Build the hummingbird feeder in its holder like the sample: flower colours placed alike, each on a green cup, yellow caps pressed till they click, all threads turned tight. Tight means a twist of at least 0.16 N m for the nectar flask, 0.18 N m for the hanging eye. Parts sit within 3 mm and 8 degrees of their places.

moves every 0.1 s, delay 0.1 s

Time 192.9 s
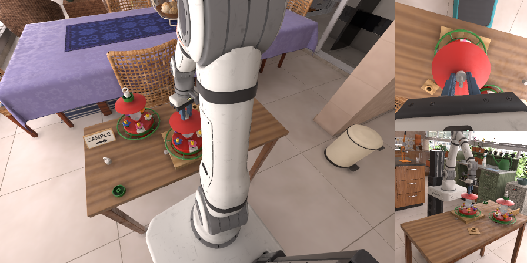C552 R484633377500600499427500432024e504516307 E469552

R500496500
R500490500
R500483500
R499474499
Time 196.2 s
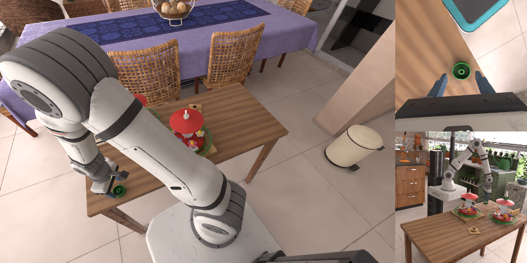C552 R413675315500600500496500400063e454533301 E469552

R499520499500488500500
R500517500
R500512500500499500500
R500508500500500500460
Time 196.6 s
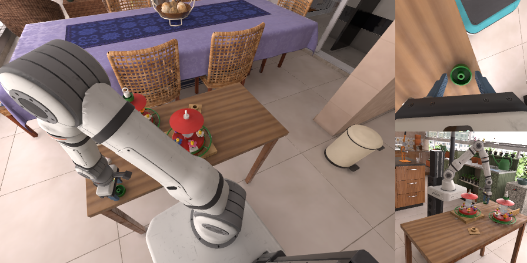C552 R413682314500600500512500401063e448537303 E469552

R500504500500500500460
R500502500500500500460
R500500500500500500460
R500500500500500500460
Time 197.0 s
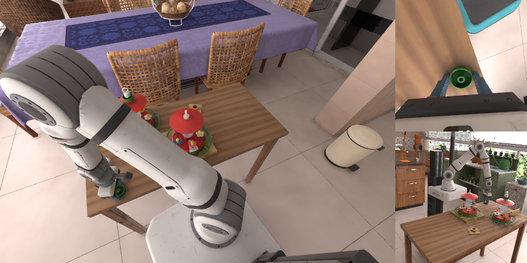C552 R413685314500600500512499401049e446539304 E469552

R500500500500500500490
R501498500500500500490
R502493501500501500490
R505485504
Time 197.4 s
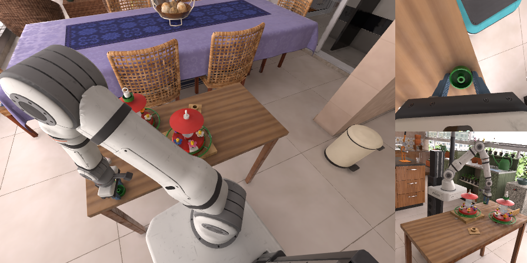C552 R413684314500600499512499401049e447539304 E469552

R514476512500504500500
R523470520500506500500
R529467525500508500500
R532466527500509500500
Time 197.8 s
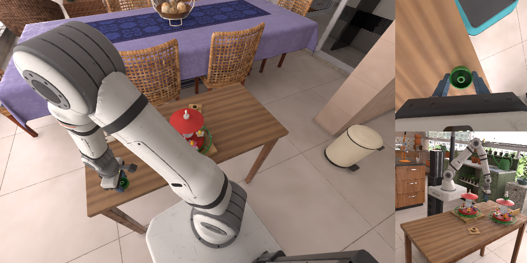C552 R420673320500600499505499400049e456532305 E469552

R534466529500510499500
R535466529501509499500
R534466529501509499500
R534466529500509499500
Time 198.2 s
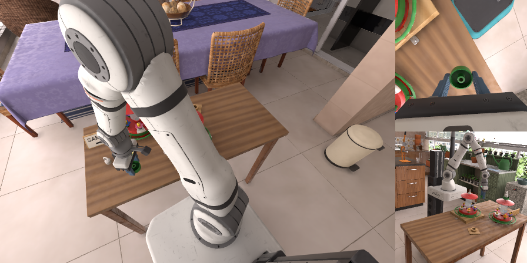C552 R434659332500600500492500400049e474522305 E469552

R533466530500509499500
R533466530500509500500
R533466529501510500500
R534466529501510499500
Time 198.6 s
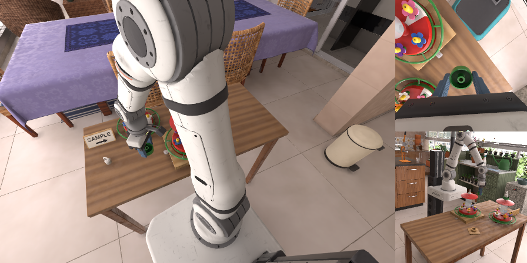C552 R448645345499600499478499402049e491516302 E469552

R534466529500509499500
R533466529500509499500
R533466530500509499500
R534467530500509499500
